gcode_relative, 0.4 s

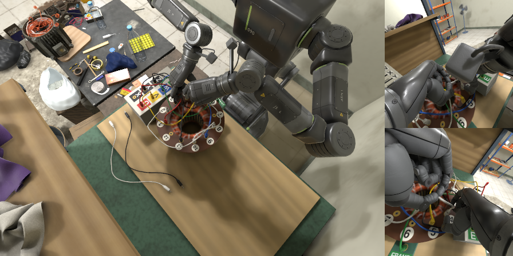R 453 -23 178, 3 30 -95, 98 -18 -2, 15, tips 18 26 106, 17 69 106, 6 44 74, -10 41 66, -22 39 58. L 451 18 245, -1 -41 -91, -89 43 -18, 0, tips 18 -39 107, 19 -52 108, 7 -45 63, -10 -43 56, -22 -42 51. Base. Camera 687 294 832, -23 -29 -93, -74 67 -2

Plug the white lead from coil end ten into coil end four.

T1 G91 G1 X-4.1 Y-15.7 Z8.7 A1.3 B-0.9 C3.2 S16.9
T1 M100 (index) 0.0 0.4 1.5
T2 G91 G1 X0.6 Y0.6 Z-0.3
